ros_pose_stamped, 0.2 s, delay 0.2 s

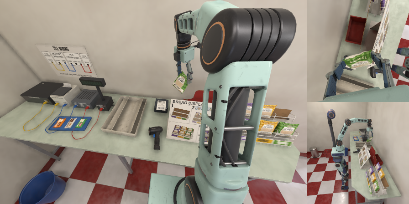R 581 20 395, 10 -22 -97, -88 -48 2, 89. Base. Camera 1 144 726, 71 8 -70, 12 -99 0
pose: {position: {x: 0.5807, y: 0.0202, z: 0.3948}, orientation: {x: 0.855, y: -0.503, z: 0.099, w: 0.072}}
gripper: {position: 0.0894}
base: {forward: 0.0000, left: 0.0000, turn_left: 0.000}

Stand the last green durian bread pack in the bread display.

pose: {position: {x: 0.5900, y: -0.0531, z: 0.4159}, orientation: {x: 0.905, y: -0.407, z: 0.103, w: 0.070}}
gripper: {position: 0.0887}
base: {forward: 0.0000, left: -0.0001, turn_left: 0.000}
